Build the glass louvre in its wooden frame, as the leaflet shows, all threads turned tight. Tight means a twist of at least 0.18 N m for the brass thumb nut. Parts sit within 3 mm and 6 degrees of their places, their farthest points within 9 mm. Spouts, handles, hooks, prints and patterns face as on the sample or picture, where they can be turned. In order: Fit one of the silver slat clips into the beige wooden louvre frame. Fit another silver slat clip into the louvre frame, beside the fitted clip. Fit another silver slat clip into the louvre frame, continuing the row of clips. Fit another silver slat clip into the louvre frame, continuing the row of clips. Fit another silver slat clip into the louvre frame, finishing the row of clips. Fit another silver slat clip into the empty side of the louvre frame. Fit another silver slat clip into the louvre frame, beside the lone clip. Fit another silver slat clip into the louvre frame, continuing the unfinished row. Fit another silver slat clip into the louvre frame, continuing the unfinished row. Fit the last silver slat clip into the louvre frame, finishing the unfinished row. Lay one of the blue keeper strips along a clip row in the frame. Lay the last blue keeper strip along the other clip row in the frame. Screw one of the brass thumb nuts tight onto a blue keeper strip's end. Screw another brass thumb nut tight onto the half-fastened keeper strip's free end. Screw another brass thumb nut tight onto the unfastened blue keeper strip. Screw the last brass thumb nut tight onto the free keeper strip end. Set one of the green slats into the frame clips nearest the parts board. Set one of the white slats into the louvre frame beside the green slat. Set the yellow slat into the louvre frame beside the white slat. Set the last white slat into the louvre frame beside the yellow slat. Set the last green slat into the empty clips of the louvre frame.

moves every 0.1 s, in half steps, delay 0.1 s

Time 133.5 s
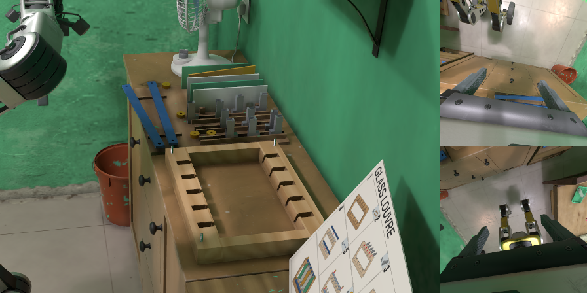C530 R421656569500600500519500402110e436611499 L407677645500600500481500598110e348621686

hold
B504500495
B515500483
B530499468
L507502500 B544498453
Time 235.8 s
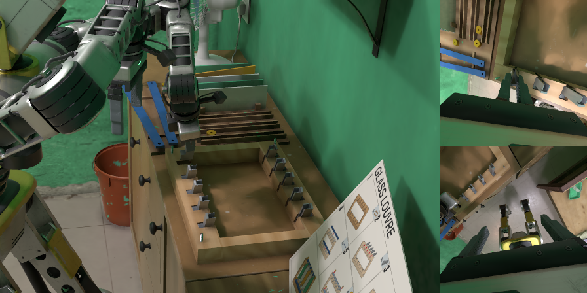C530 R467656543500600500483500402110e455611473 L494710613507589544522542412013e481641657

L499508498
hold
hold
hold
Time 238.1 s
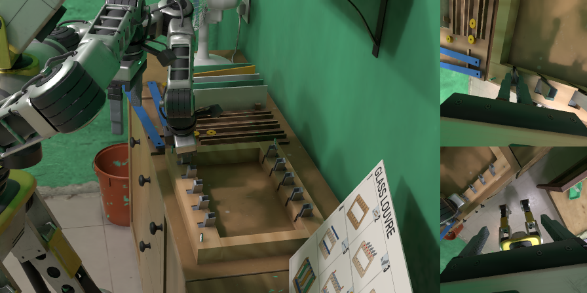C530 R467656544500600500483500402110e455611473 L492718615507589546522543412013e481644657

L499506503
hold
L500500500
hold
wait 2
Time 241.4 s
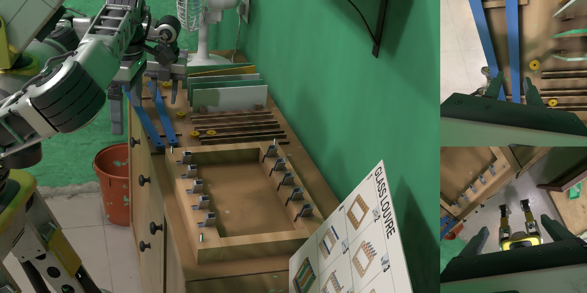C530 R467656544500600500483500402110e455611473 L472717689496600506600504501043e404666685

L483510569493466493500e486512493
L490506545495478496500e492508496
L495502525499488498500
L497500514500494500500
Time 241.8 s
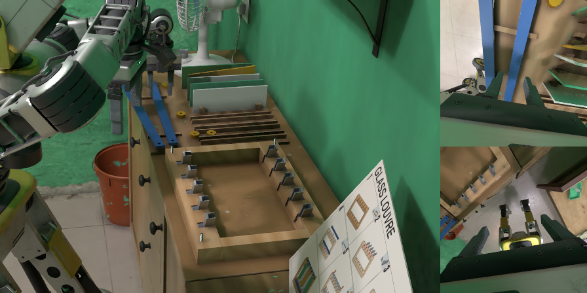C530 R467656544500600500483500402110e455610473 L469719702500600500597500523043e400669683

hold
hold
hold
hold
hold
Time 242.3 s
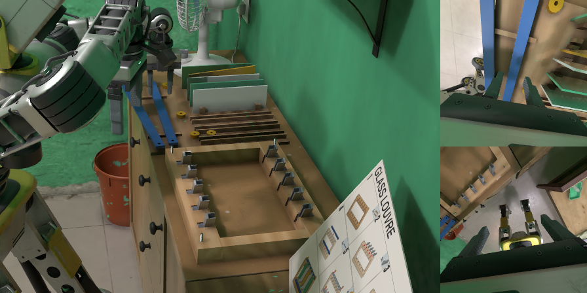C530 R467656544500600500483500402110e455610473 L469718703500600500597500525043e400669683

L502518499
L501536497
L502546499
L500544500e498512497
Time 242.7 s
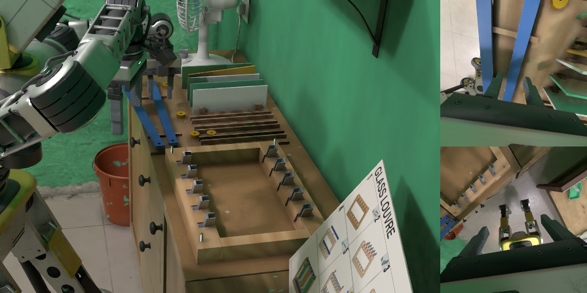C530 R467656544500600500483500402110e455610473 L469723703499600500597501524043e400669683

L500530500
L500516500
L500506500
hold
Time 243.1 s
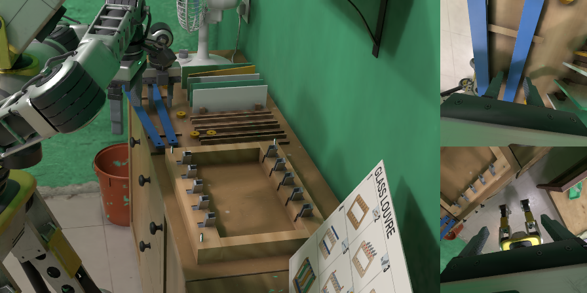C530 R467656544500600500483500402110e455611473 L469729703499600500597500524043e400671683

hold
L500500500499500498460
L500500500499498498460
L500500500500498500469
hold
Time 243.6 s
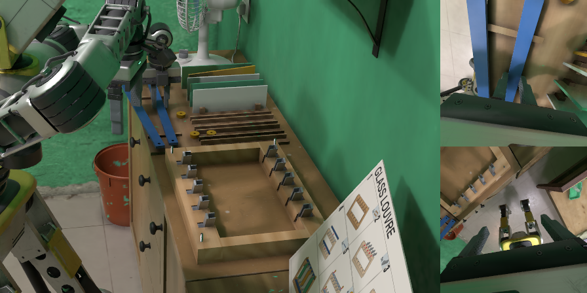C530 R467656544500600500483500402110e455611473 L469729703500600500597500525023e400671683

L500490500
L500476500
L503450498
L507424493e505492504
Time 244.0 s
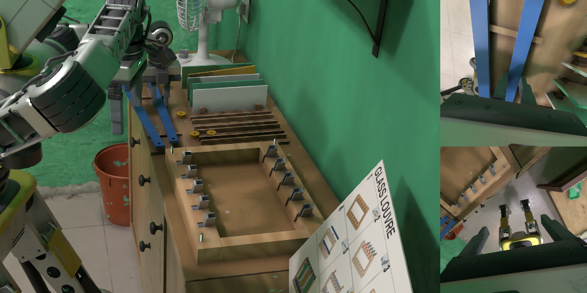C530 R467656544500600500483500402110e455611473 L469727703500600500597500525023e400670683

L520414477e517488508
L542424455e532470515
L560450436e547460519
L569480423500502500500e559474516
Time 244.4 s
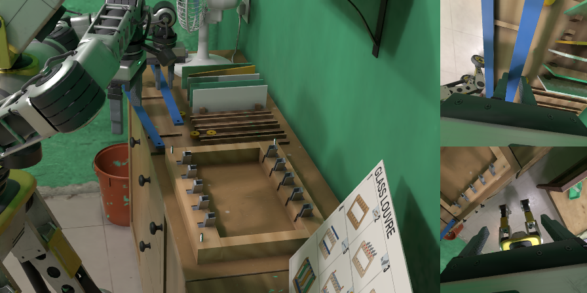C530 R466656544500600500483500402110e455610473 L473711698500600500597500525023e403666685

L574496419
L575502418
L575504418
L574502419
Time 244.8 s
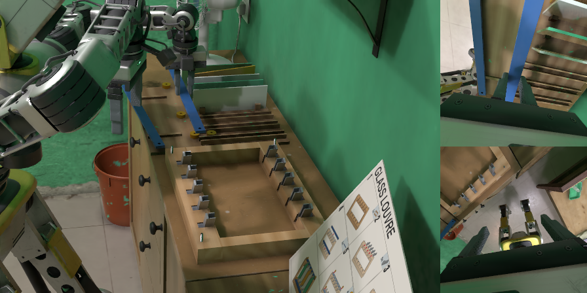C530 R467656544500600500483500402110e455610473 L489708681500600500597500525023e417660688

L574502419
L574502419
L575502421
L576502420
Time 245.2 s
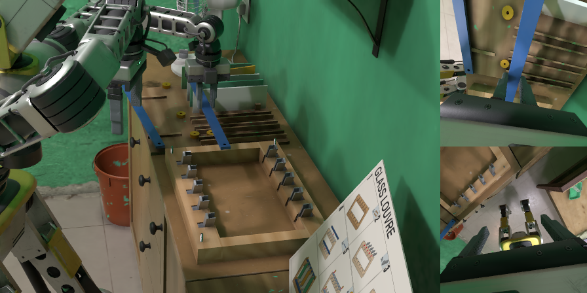C530 R467656544500600500483500402110e455610473 L505709664500600500597500525023e436653687

L575502418
L574502419e596470453
L574502419e593472445
L576500420e589480438
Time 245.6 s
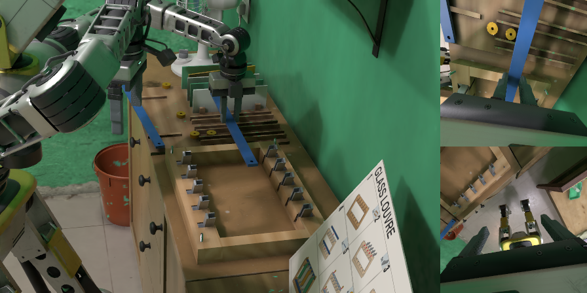C530 R467656544500600500483500402110e455610473 L520710646500600500597500525023e457646679

L574504419e583488433
L574502419
L574502419
L575500418
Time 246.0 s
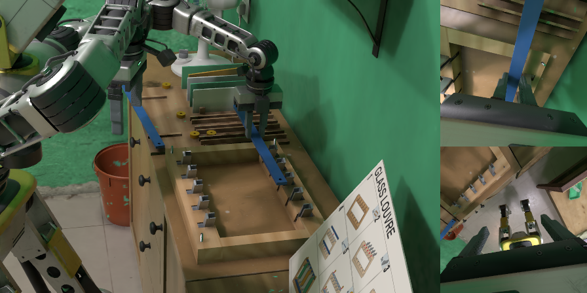C530 R467656544500600500483500402110e455610473 L536710629500600500597500525023e475643665

L574502419
L571502423
L559504437
L540508456
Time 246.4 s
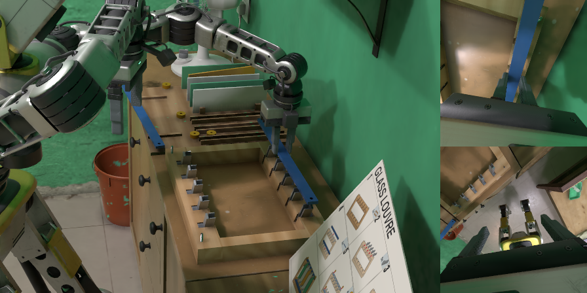C530 R467656544500600500483500402110e455610473 L552711612500600500597500525023e489645644

L522508478
L510508493
L503506501500502500500
hold
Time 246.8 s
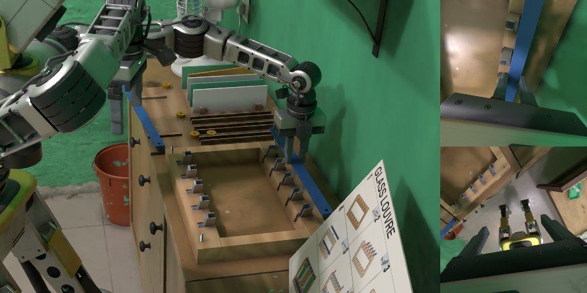C530 R467656544500600500483500402110e455610473 L558713606500600500597500525023e492647635

L500500500
hold
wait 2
L500502500
L500504500500498500500
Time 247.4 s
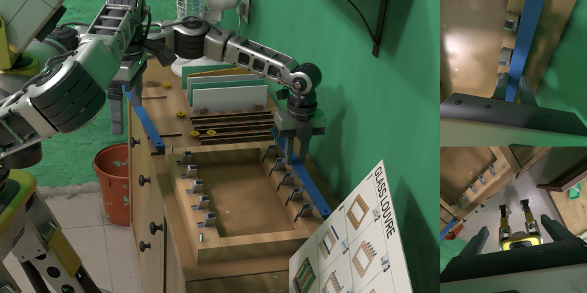C530 R467656544500600500483500402110e455610473 L558713606500600500597500524023e493648634

L501508502
L501510502
L500512500
L500512500
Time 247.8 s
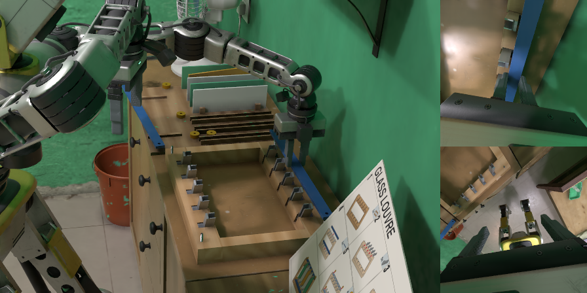C530 R467656544500600500483500402110e455610473 L558715606500600500597500524023e493649634

L500512500
L500512500
L500510500
L500510500
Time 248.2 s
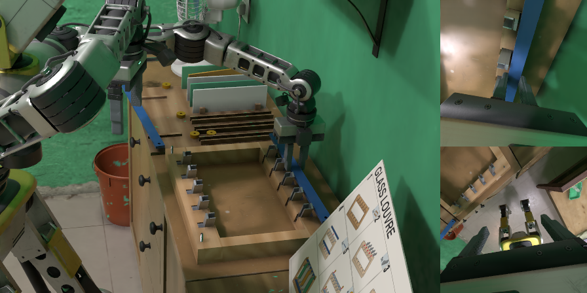C530 R467656544500600500483500402110e455610473 L558718606500600500597500524023e493650634

L500512500502500499500
L500514500
L499516503
L499516503
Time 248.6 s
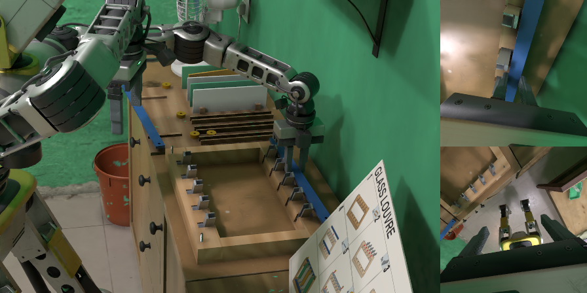C530 R466656544500600500483500402110e455610473 L558719606501600498597499524023e493651635

L498516504
L498516501
L500500500503500501500
L498500501
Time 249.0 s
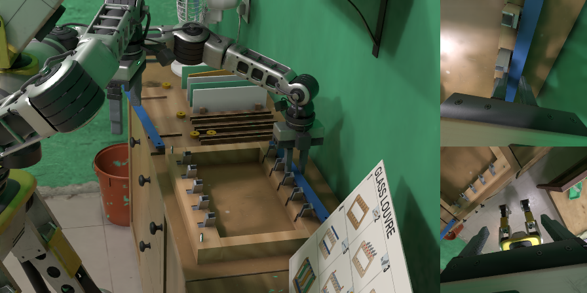C530 R466656544500600500483500402110e455610473 L558721606502600498597499524023e493652635

hold
hold
hold
hold
L500490500503500501500
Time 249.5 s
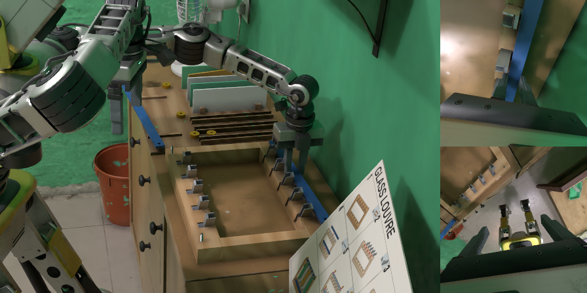C530 R467656544500600500483500402110e455610473 L558721606501600499597499524023e493652634

L500480500
L500472500
L500470500
L500472500
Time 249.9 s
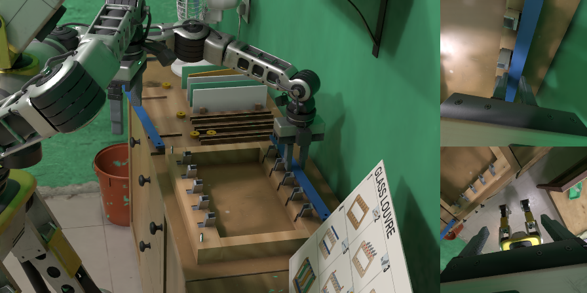C530 R467656544500600500483500402110e455610473 L558716606501600501597499524023e493650634

L500476500
L500484500
L500490500
hold
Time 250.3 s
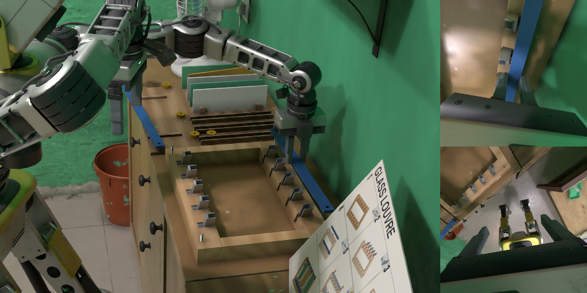C530 R467656544500600500483500402110e455610473 L558712606501600500597499524023e492647635

hold
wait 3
L500502500501500502500
L500506500502500503500
L500510500504500502500
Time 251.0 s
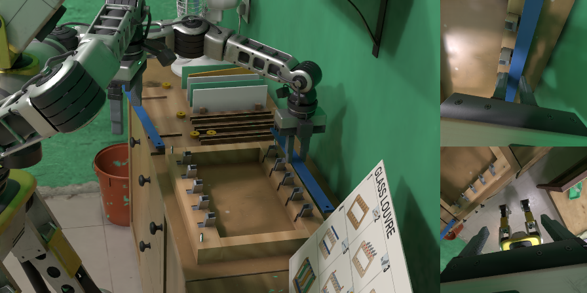C530 R467656544500600500483500402110e455610473 L558712606500600501597500524023e493647634

L500512500504500502500
L498512501
L500512500
L501512502502498499500
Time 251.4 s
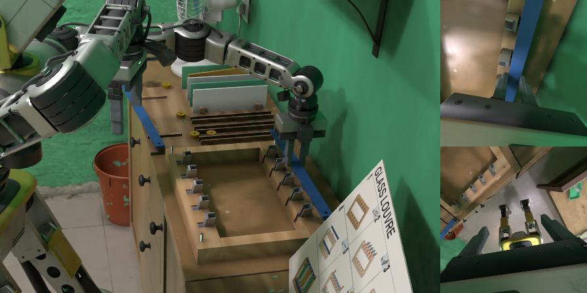C530 R467656544500600500483500402110e455610473 L558715606498600503597501524023e493649632

L500512500
L499510498500500500500
L500510500
L500510500
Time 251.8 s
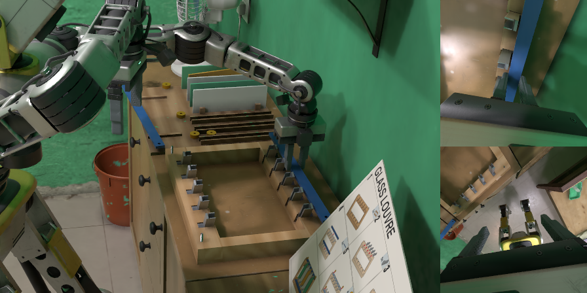C530 R467656544500600500483500402110e455610473 L558717606499600504597500525023e493650632

L500512500
L500514500
L498514501
L499516503
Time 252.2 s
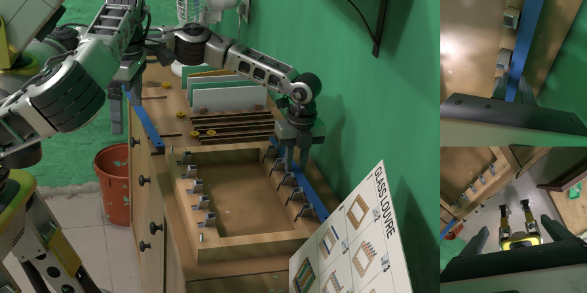C530 R466656544500600500483500402110e455610473 L558719606499600501597500525023e493651632

L498516504
L498516504
L500500500500500500500
L498500501504500502500
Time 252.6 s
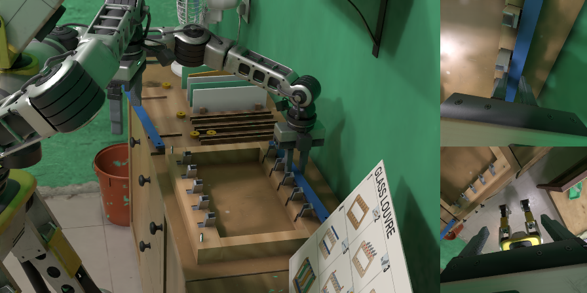C530 R466656544500600500483500402110e455610473 L558721606500600501597500525023e493652632

hold
L499500503503500501500
hold
hold
L498498501504500502500
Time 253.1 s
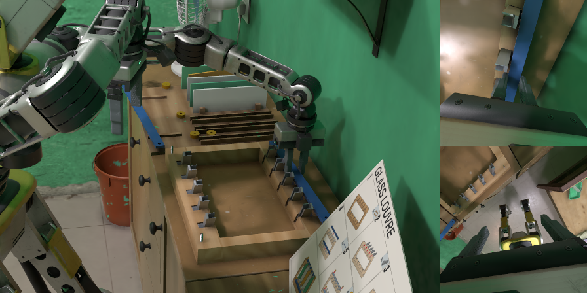C530 R467656544500600500483500402110e455610473 L558720606499600501597500525023e493652632

L498488501506500501500
L498476501
L500466500
L500464500
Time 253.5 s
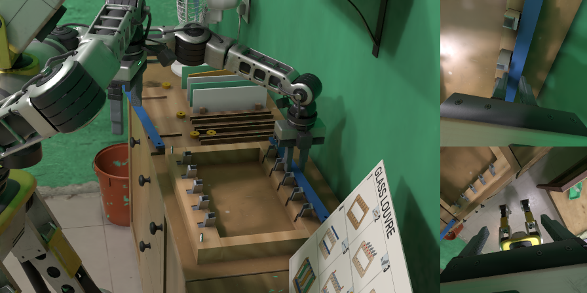C530 R467656544500600500483500402110e455610473 L558718606499600504597500525023e493650632

L500472500
L500484500
hold
hold
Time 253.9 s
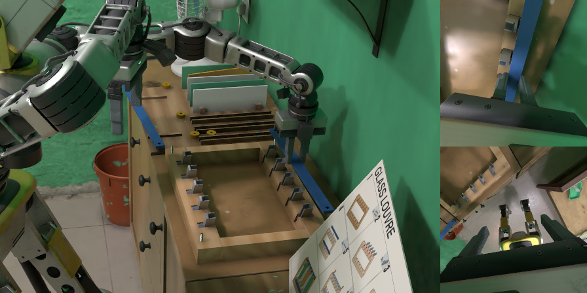C530 R467656544500600500483500402110e455610473 L558712606499600504597500525023e493648633

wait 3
L500502500
L501506497501500502500
L501510497504500502500
L501510497
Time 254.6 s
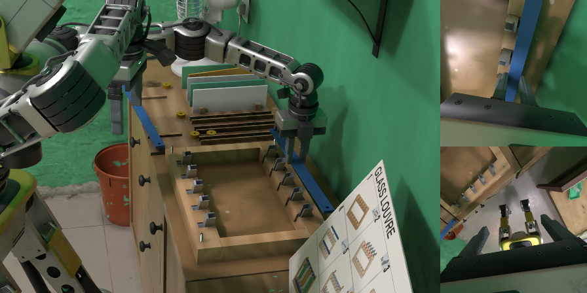C530 R467656544500600500483500402110e455610473 L558713606498600504597501525023e493648632

L502512499
L502512499
L500512500
L500510500
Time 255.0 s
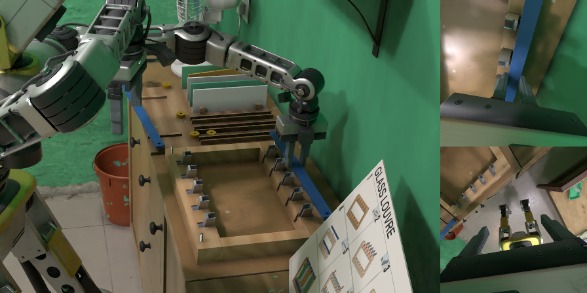C530 R467656544500600500483500402110e455610473 L558715606498600505597501525023e494649630

L500510500
L500512500
L500512500
L500512500
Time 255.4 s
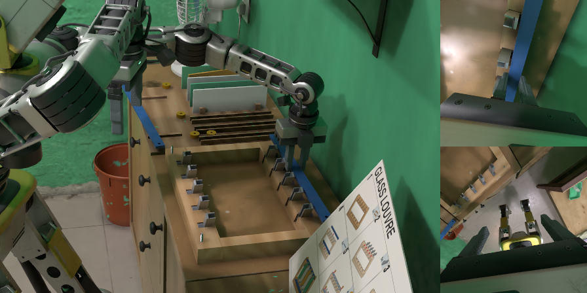C530 R467656544500600500483500402110e455610473 L558718606498600505597501525023e494651630

L500512500
L500514500
L498516501
L498516501
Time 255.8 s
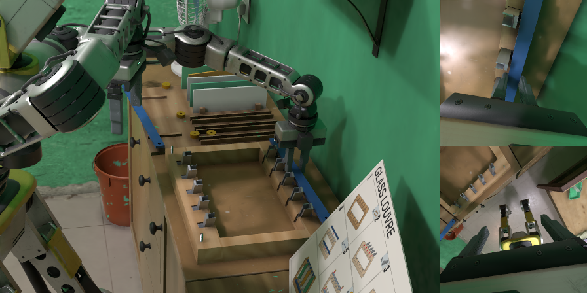C530 R466656544500600500483500402110e455610473 L558720606499600503597501525023e494652631

L497516499
L500500500500500500500
L500500500504500502500
hold
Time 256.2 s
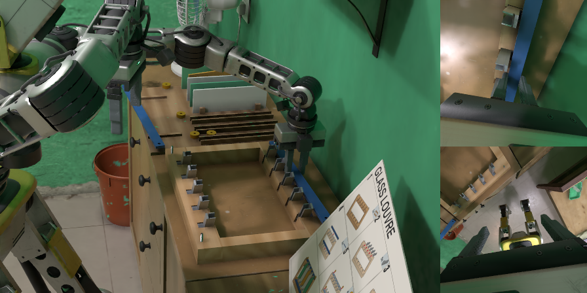C530 R466656544500600500483500402110e455610473 L558721606499600503597500525023e494652631

L499500498503500501500
hold
hold
L499488498504500502500
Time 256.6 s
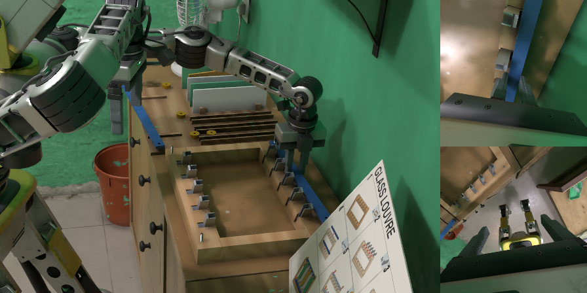C530 R467656544500600500483500402110e455610473 L558720606498600504597501525023e494652630

L499474498
L500464500
L500464500
L500474500
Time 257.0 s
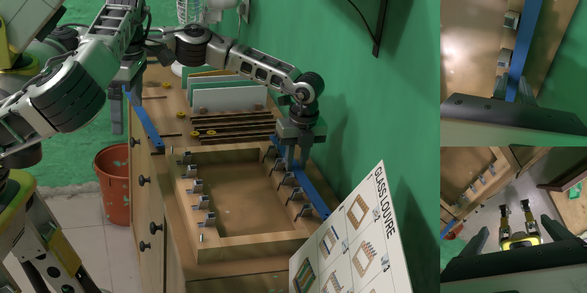C530 R467656544500600500483500402110e455610473 L558716606497600506597501525023e494650630

L500484500
L500494500
hold
hold
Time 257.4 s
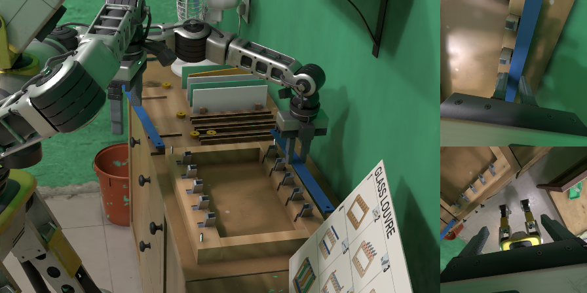C530 R467656544500600500483500402110e455610473 L558712606497600505597501525023e494648630

L500500500
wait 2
L498502501502502499500
L499506503
L499508506503500501500
L499510506504500502500
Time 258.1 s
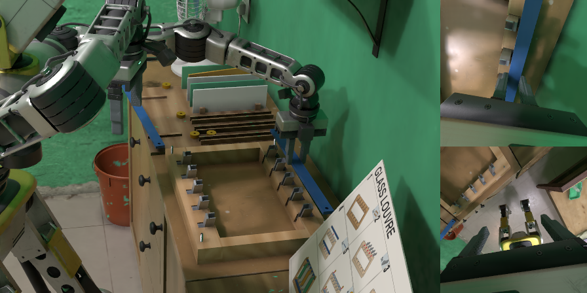C530 R467656544500600500483500402110e455610473 L558713606498600506597501524023e494648631

L499512503503500501500
L500512500
L500512500
L500510500
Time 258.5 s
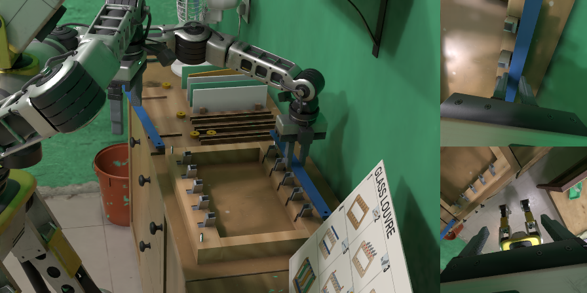C530 R467656544500600500483500402110e455610473 L558715607497600508597501524023e494649630

L500510500
L500512500
L500512500
L501512497
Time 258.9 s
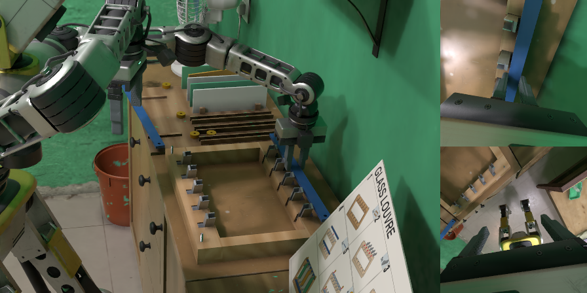C530 R467656544500600500483500402110e455610473 L558718607497600508597501524023e494651630

L500500500500500500500
hold
hold
hold
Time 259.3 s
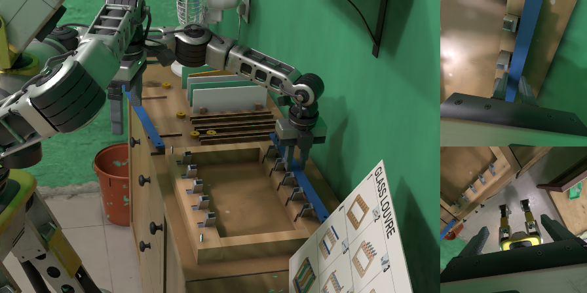C530 R467656544500600500483500402110e455610473 L558718607498600509597500524023e494651629

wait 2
L499498498
L499490498
L500482500
L500476500
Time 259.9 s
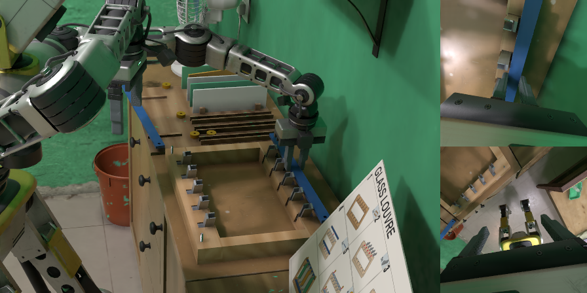C530 R467656544500600500483500402110e455610473 L558717607497600509597500524023e494650630

L502476499497500499500
L502482499
L500490500
hold
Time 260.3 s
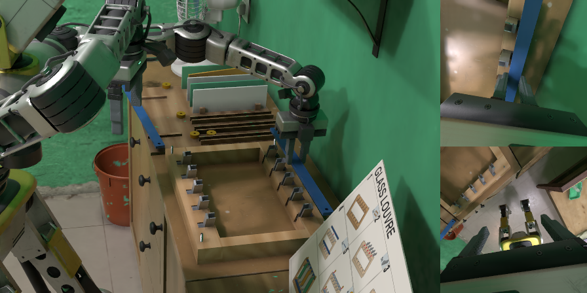C530 R467656544500600500483500402110e455610473 L558713606498600508597500524023e494648630

hold
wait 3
L500502500
L500506500
L502510499
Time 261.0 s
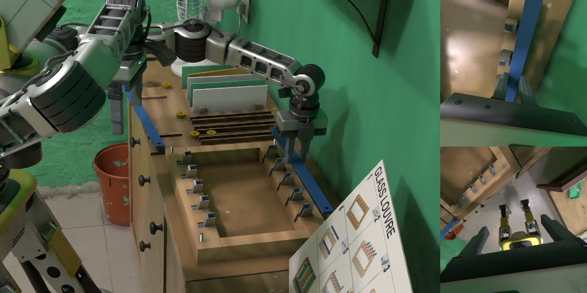C530 R467656544500600500483500402110e455610473 L558712606498600508597501524023e494648630

L502512499
L502512499501498502500
L502512499
L500510500500500500500
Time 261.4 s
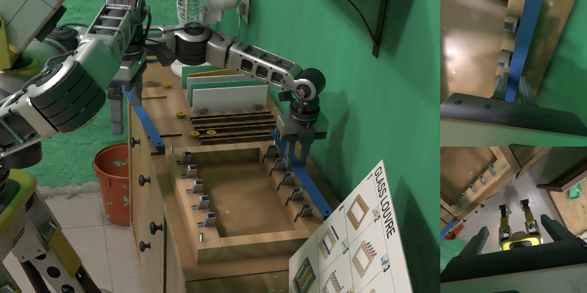C530 R467656544500600500483500402110e455610473 L558715606497600508597501525023e494649629

L500510500
L500512500
L500512500
L500512500
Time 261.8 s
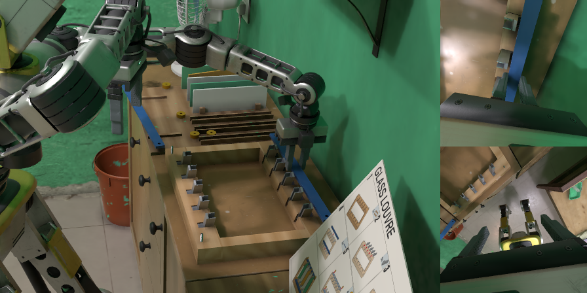C530 R467656544500600500483500402110e455610473 L558717606497600508597501525023e494651629

L500510500
L499512503
L499514503
L499516503506500501500
